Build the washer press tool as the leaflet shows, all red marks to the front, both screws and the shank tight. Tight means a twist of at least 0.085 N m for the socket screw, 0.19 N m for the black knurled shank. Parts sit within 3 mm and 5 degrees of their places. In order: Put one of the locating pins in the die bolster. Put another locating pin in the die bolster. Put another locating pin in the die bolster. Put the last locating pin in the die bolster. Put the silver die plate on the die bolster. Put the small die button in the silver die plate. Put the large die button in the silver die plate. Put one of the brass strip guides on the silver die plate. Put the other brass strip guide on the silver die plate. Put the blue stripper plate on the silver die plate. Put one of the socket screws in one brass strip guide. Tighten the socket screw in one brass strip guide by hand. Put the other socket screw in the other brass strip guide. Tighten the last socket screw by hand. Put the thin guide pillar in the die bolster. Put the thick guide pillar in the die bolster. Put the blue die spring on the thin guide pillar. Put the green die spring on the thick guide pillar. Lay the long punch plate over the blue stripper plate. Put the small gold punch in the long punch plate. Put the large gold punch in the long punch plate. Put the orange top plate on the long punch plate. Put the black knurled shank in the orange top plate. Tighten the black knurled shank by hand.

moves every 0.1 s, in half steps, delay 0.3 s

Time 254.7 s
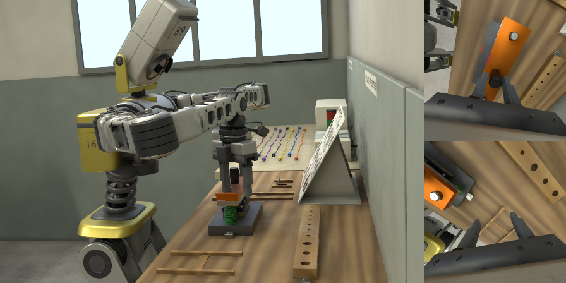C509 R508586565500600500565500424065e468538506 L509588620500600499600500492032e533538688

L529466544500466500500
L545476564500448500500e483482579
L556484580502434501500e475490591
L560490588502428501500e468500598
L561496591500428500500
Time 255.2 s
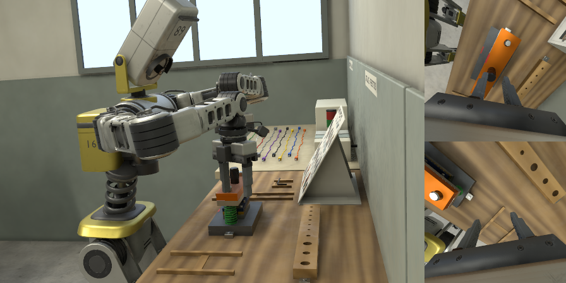C509 R508587565500600501565500424065e468538506 L512577625500600499600500505032e532533694

L561498591501428498500
L561502591503426499500
L562504589502426501500
L560506585500430500500
L554506579500436500500
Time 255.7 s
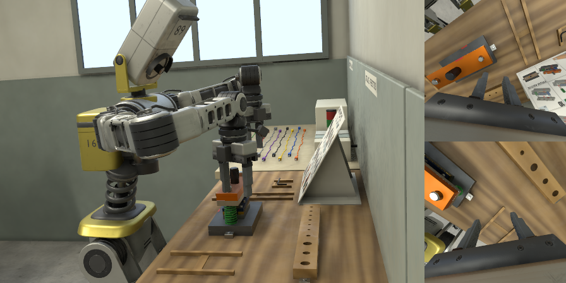C509 R508586565500600501565500424065e468538506 L528574648500600499577500564032e523533719

L542506565500448500500
L530504543501464498500
L517502522501480498500
L506502509
hold
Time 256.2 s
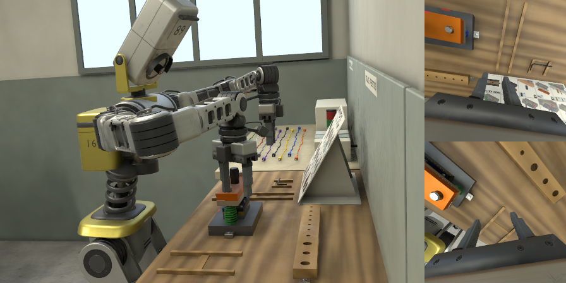C509 R508586565500600501565500424065e468538506 L542576669500600499526501597032e512536733

hold
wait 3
L501502498
hold
hold
hold
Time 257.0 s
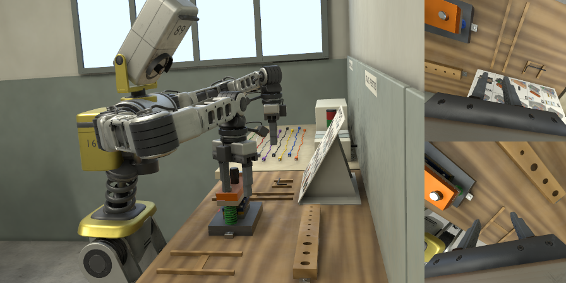C509 R508586565500600500565500424065e468538506 L545576673500600500517500599032e511537735

hold
hold
hold
hold
hold
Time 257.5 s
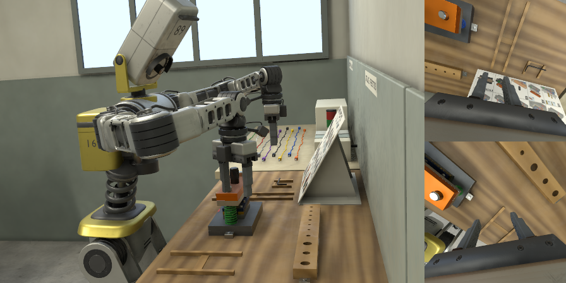C509 R508586565500600500565500424065e468538506 L545576672500600500517500599032e511537735

hold
hold
hold
hold
hold
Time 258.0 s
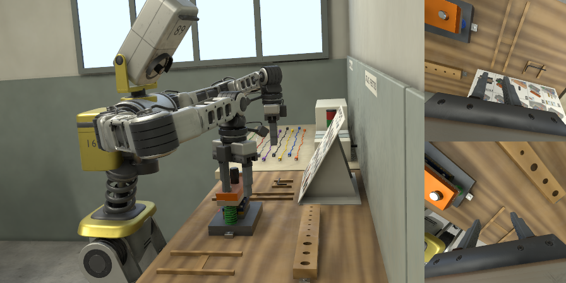C509 R508586565500600500565500424065e468538506 L545576672500600500517500599032e511537735

done
